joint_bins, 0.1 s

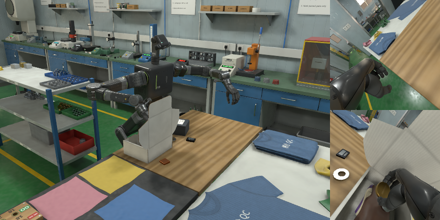R joints 110 100 -110 120 69 -45 24, 412 -436 934, 14 1 -99, 99 7 14, 44, tips 15 19 124, 22 78 125, 4 77 125, -13 72 121, -27 73 109. L joints 64 71 -58 108 72 -56 17, 510 324 943, 8 -4 -100, -94 33 -9, 30, tips 15 -24 125, 21 -69 125, 4 -69 125, -13 -70 122, -28 -72 109. Torso joints 267. Base. Camera 1434 -1524 1659, -61 70 -36, 75 66 1

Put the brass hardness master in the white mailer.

124 125 124 125 124 135 131 77 128 128 128 128 128 128 128 128 128 128 128 128 128 128 128 128 128 128 128 128 128 128 78 128 128 128 128 128 128 128 128 128 128 128 128 128 128 128 128 128 128 128
